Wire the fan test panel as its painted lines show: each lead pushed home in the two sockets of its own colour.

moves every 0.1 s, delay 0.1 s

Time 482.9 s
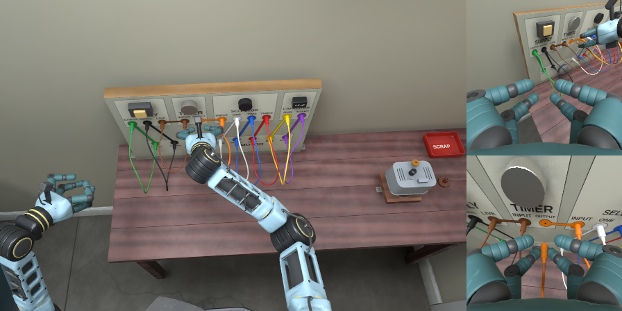C563 R477730391490559580599500512025t519479609i519521610m481511632r481488632e540733312 L405715343541542581589500455025t519520609i519479609m481483631r481517631e380756258

R500504508
hold
R501500501
hold
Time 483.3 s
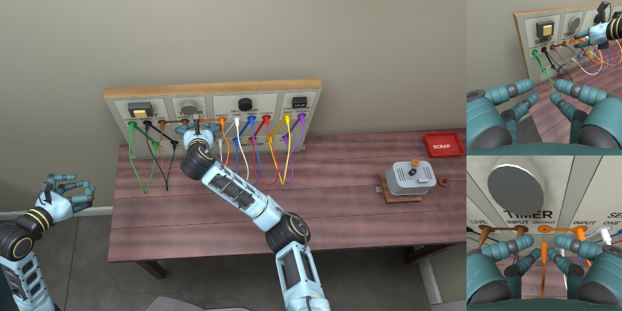C563 R476732395494558581600500508025t519479609i519521610m481511632r481488632e538733312 L405714343541542581589500455025t519520609i519479609m481483631r481517631e380756258

hold
hold
R501499502499501500500
R501499504497501500500
R501499506495502500500
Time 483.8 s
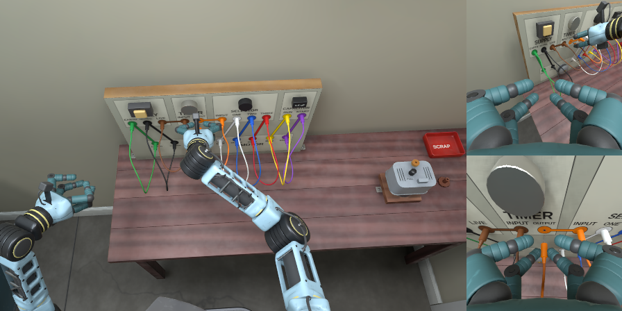C563 R476732395494558581600500507025t519479609i519521610m481511632r481488632e537733312 L405714343541542581589500455025t519520609i519479609m481483631r481517631e380756258

R501499506495501500500
R501499507
R500499506
R500499505
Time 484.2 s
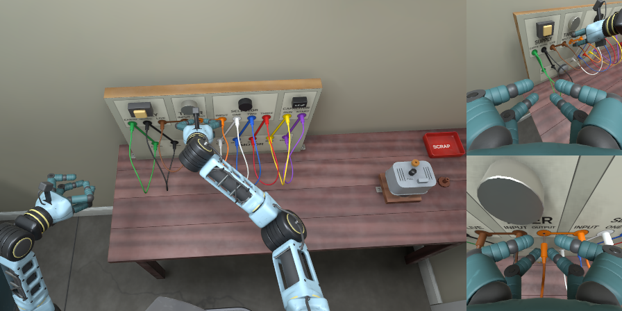C563 R476732398495562578600500506025t519479609i519521610m481511632r481488632e535730313 L405714343541542581589500455025t519520609i519479609m481483631r481517631e380756258

R501500504
R501499505
R501499505
R501499506
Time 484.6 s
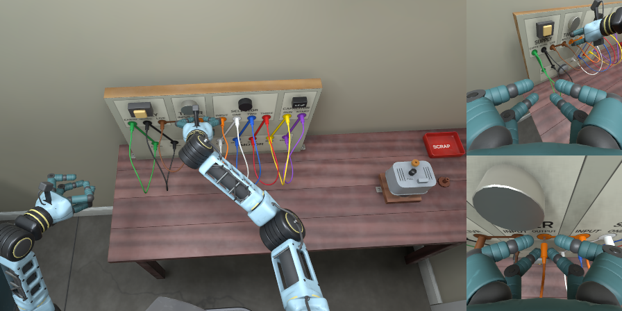C563 R476732400495563578600500506025t519479609i519521610m481511632r481488632e534729313 L405714343541542581589500455025t519520609i519479609m481483631r481517631e380756258

R501499507
R501500508
R501500506
hold
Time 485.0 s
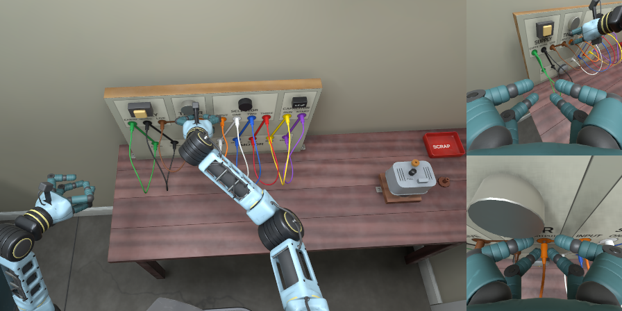C563 R475732402495563578600500506025t519479609i519521610m481511632r481488632e533728314 L405714343541542581589500455025t519520609i519479609m481483631r481517631e380756258

hold
hold
Rm500506500r500494500
Rm500509500r500491500
Rr500492499
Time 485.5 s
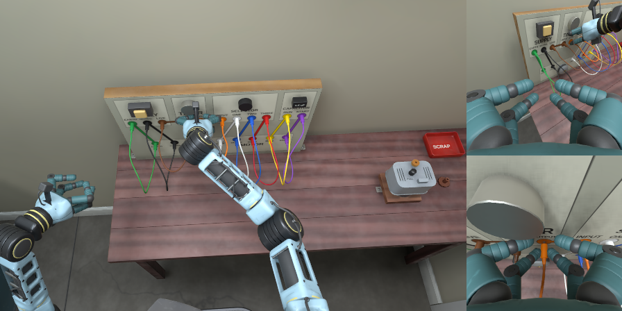C563 R476732402495563578600500506025t519479609i519521610m481512632r481488632e532727314 L405714343541542581589500455025t519520609i519479609m481483631r481517631e380756258

Rm500506500r500494500
Rm500500499r500501500
Rm500498499
Rr500503500
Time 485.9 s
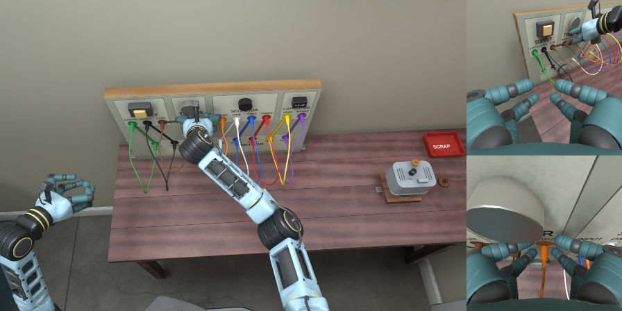C563 R475732403495562578600500506025t519479609i519520609m481519632r481480632e532727314 L405714343541542581589500455025t519520609i519479609m481483631r481517631e380756258

hold
Rm500499500
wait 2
R501499494505501500500
R501500489510501500500
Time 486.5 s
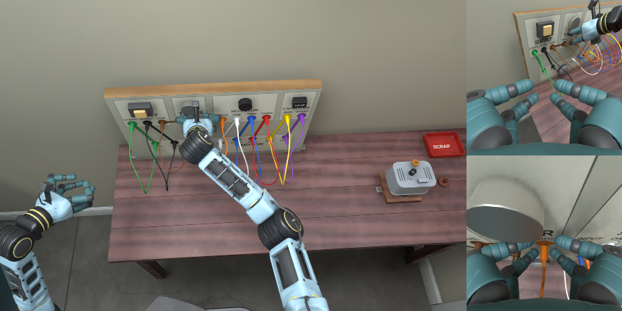C563 R475732403495562578600500506025t519479609i519520609m481517631r481483632e532727314 L405714343541542581589500455025t519520609i519479609m481483631r481517631e380756258

R501500485514501501500
R502500484515501501500
R502500487512500501500
R501500492
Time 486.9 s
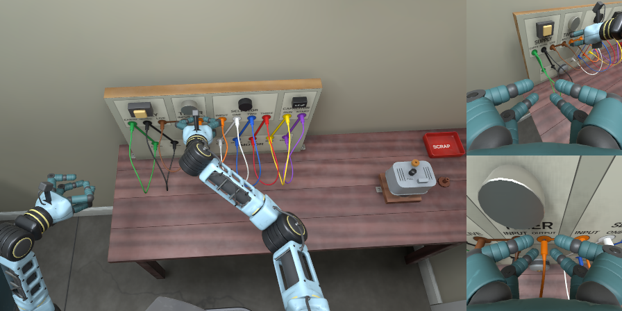C563 R476732399496552585600500505025t519479609i519520609m481517631r481483632e536733312 L405714343541542581589500455025t519520609i519479609m481483631r481517631e380756258

hold
hold
hold
hold
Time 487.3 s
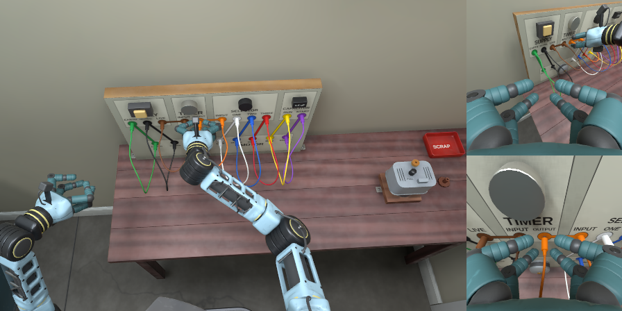C563 R475732398495547588600500505025t519479609i519520609m481517631r481483632e538735311 L405714343541542581589500455025t519520609i519479609m481483631r481517631e380756258

Rm500489498r500512498
hold
Rm500489498
Rm500492498r500507498
Rm500488496r500511496
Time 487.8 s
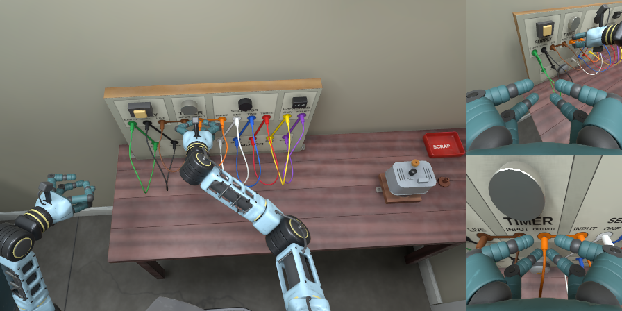C563 R476732398495547588600500505025t519479609i519520609m481510631r481491631e538735311 L405714343541542581589500455025t519520609i519479609m481483631r481517631e380756258

Rm500487495r500515494
Rm500485493r500515492
hold
Rr500515492
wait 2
R501500504e499495503
R501500510
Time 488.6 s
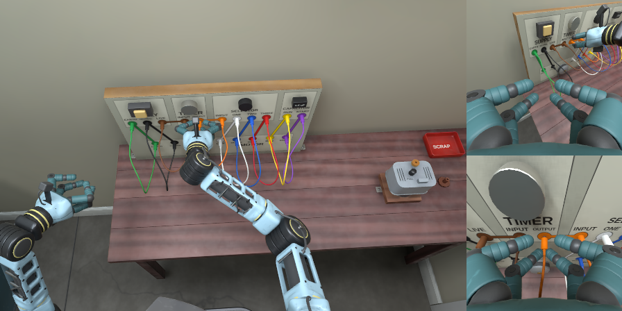C563 R475732398495547588600500505025t519479609i519520609m481509631r481491631e538735311 L405714343541542581589500455025t519520609i519479609m481483631r481517631e380756258

R501500514
R500501517
R500501516m500493497r500507498
R501500514m500489495r500510496
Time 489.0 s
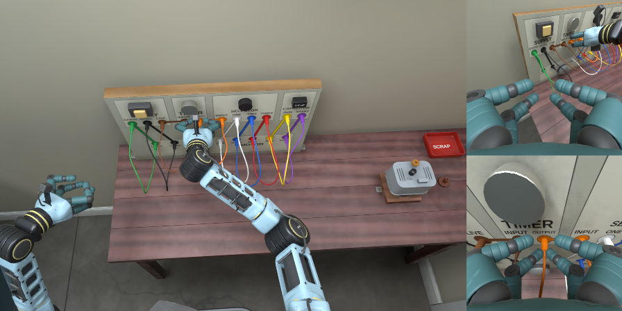C563 R475732399496548588600500505025t519479609i519520609m481509630r481492630e537734312 L405714342541542581589500455025t519520609i519479609m481483631r481517631e380756258

Rm500487495r500512496
Rm500488496
hold
Rm500489497
R501500508
R502500503
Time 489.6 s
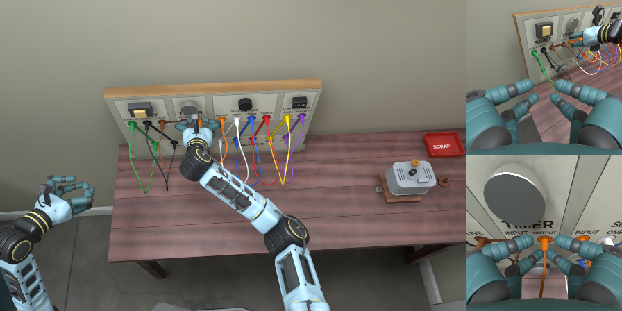C563 R475732400495548587600500505025t519479609i519520609m481510630r481492630e536733312 L405714341541542581589500455025t519520609i519479609m481483631r481517631e380756258

R502500499
R502499496
Rm500493498r500504498
R502499497m500488495r500507496
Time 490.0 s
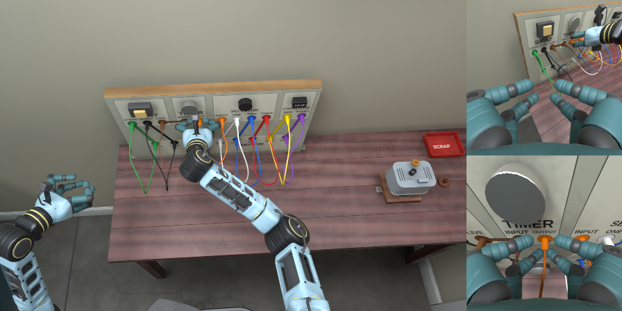C563 R475732399496548588600500505025t519479609i519520609m481510631r481492631e537734312 L405714343541542581589500455025t519520609i519479609m481483631r481517631e380756258

Rm500485493r500510494
Rr500513493
Rm500485492r500515492
hold
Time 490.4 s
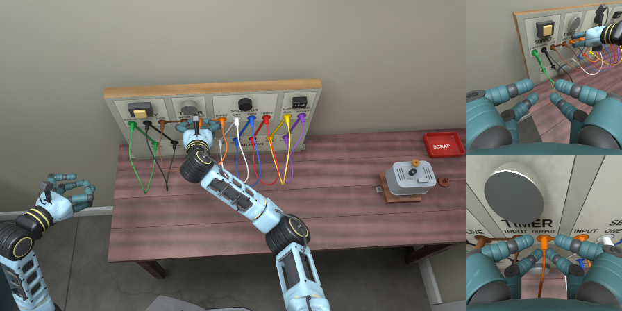C563 R476732399496547588600500505025t519479609i519520609m481508631r481491630e538735312 L405715343541542581589500455025t519520609i519479609m481483631r481517631e380756258

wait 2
Rm500508499r500492499
Rm500507499r500493499
Rm500507499r500493499
Rm500507500r500493500
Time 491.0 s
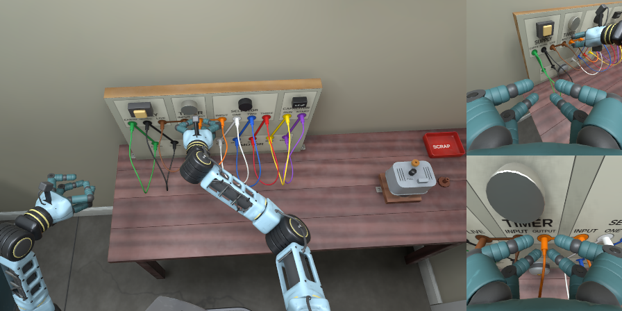C563 R476732399495547588600500505025t519479609i519520609m481513630r481486629e538735311 L405714343541542581589500455025t519520609i519479609m481483631r481517631e380756258

Rm500503501r500497501
Rr500499502
hold
Rm500499501r500501501
hold
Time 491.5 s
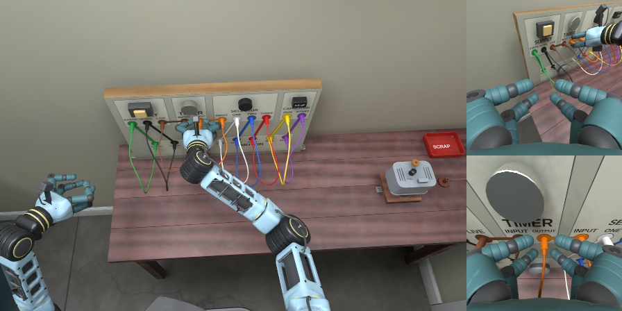C563 R476732399495547588600500505025t519479609i519520609m481517631r481483631e538735311 L405714343541542581589500455025t519520609i519479609m481483631r481517631e380756258

hold
R503488489t500493502i500507502m500509485r500491485 L501485499t500507502i500494502m500491485r500509485
R507476478m500511481r500489481e509496502 L501469499m500489481r500511481
R515464468500498500500t500494502i500506502 L501453499t500506502r500510484
R523458462500496500500t500498501 L502445498i500497501r500505491
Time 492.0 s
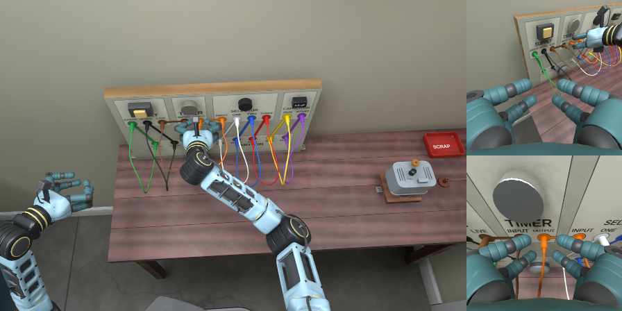C563 R476728395495547588600500505036t519474611i519526611m481524618r481476618e540734312 L405709343541542581589500455036t519526611i519475611m481476618r481524618e377751263

R533457461501494500500r500498496 L501450498
R541460462501493500500 L501460498
R548463465501491500500e544500494 L501473498501500500500
R553467467501490500500e548500491 L501484499
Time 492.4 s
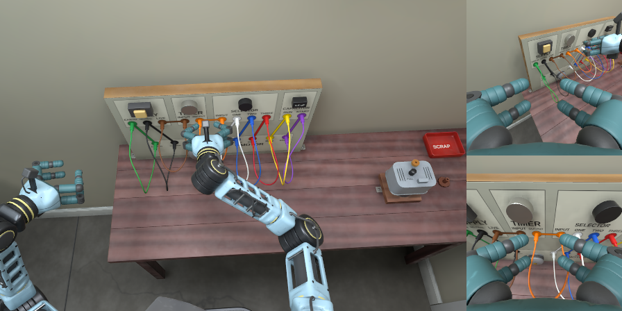C563 R486715383489546588599500512039t519473612i519527612m481528612r481473612e551735311 L405694343541543581589500455039t519528612i519473612m481472612r481527612e371739269

R557471470501489500500e551501486
R559474471501489500500e552501482
R561476473501488500500
R562478474501488500500
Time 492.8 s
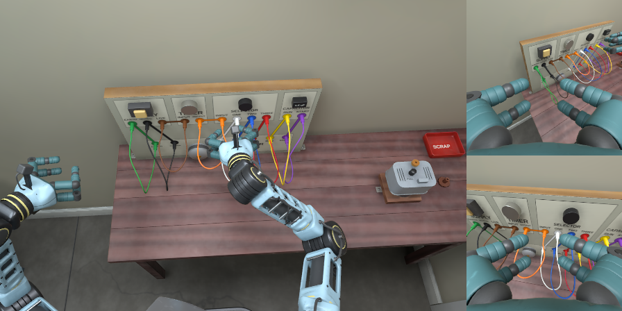C563 R501707375480545587597501523039t519473612i519527612m481528612r481473612e564735307 L405692343541542581589500455039t519528612i519473612m481472612r481527612e370738270

R563480474501488500500
R563481473501487500500
R562482472501487500500
R561482471501487500500
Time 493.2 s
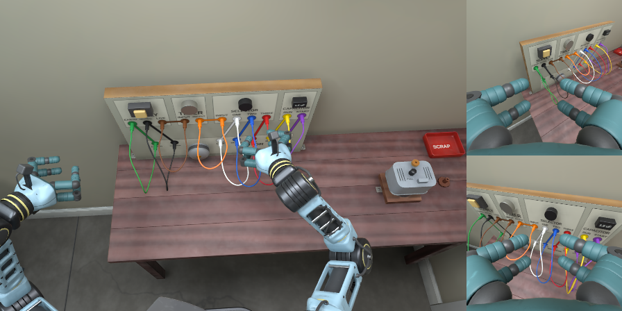C563 R520700367468544584593501536039t519473612i519527612m481528612r481473612e580736298 L405692343541542581589500455039t519528612i519473612m481472612r481527612e370738270

R560482469501488500500
R558482468502488500500
R548484471501490500500
R536488476501493500500
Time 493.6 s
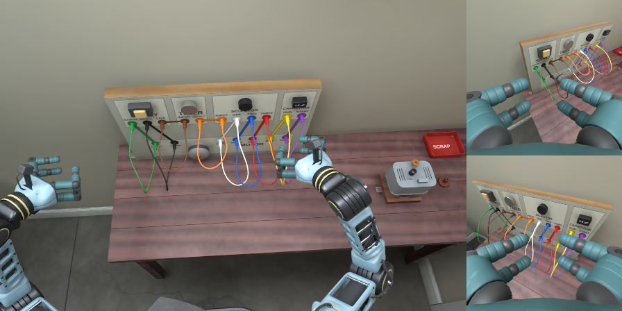C563 R539695357456543579588501548039t519473612i519527612m481528612r481473612e590738287 L405692343541542581589500455039t519528612i519473612m481472612r481527612e370738270

R523492484
R512495490500498500500
R506498495
R503499497500499500500
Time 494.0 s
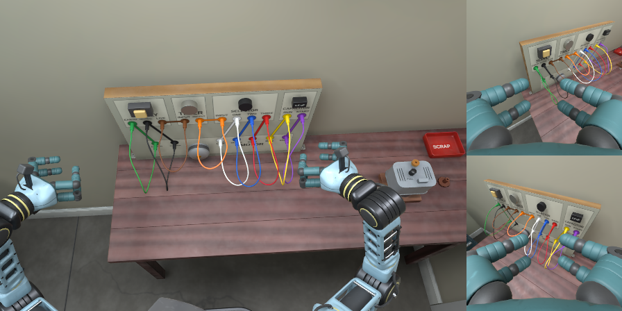C563 R548692351451542576584500554039t519473612i519527612m481528612r481473612e592738283 L405692343541542581589500455039t519528612i519473612m481472612r481527612e370738270

R501499498
hold
R500499499
hold
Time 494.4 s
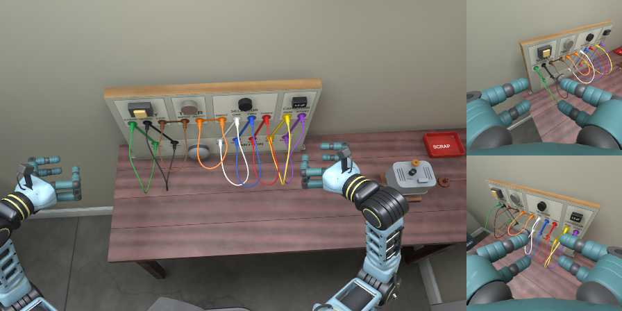C563 R549692351450542576584500555039t519473612i519527612m481528612r481473612e592738283 L405692343541542581589500455039t519528612i519473612m481472612r481527612e370738270

hold
hold
hold
R499500499 L499500498
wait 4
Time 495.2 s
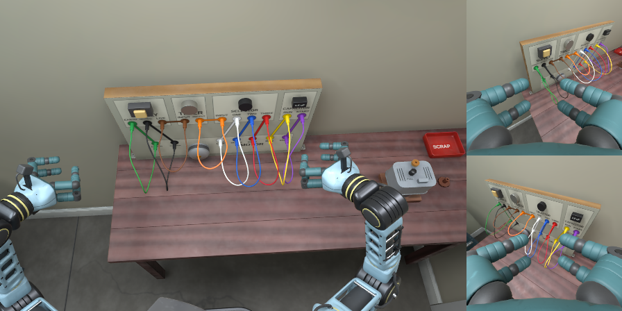C563 R549692351450542576584500554039t519473612i519527612m481528612r481473612e592738283 L405692343541542581589500455039t519528612i519473612m481472612r481527612e370738270

hold
hold
hold
hold
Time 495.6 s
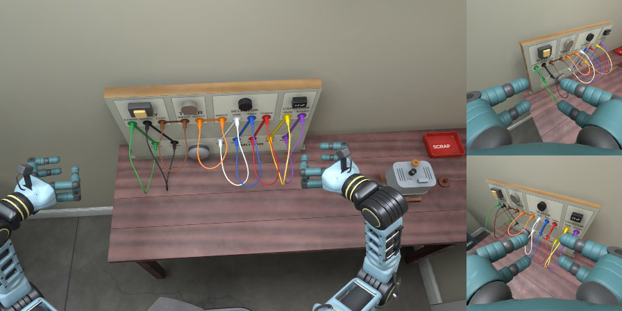C563 R549692351450542576584500554039t519473612i519527612m481528612r481473612e592738283 L405692343541542581589500455039t519528612i519473612m481472612r481527612e370738270

hold
hold
hold
hold
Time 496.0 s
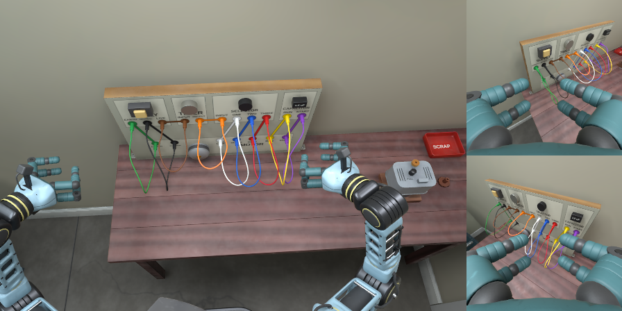C563 R549692351450542576584500555039t519473612i519527612m481528612r481473612e592738283 L405692343541542581589500455039t519528612i519473612m481472612r481527612e370738270

done
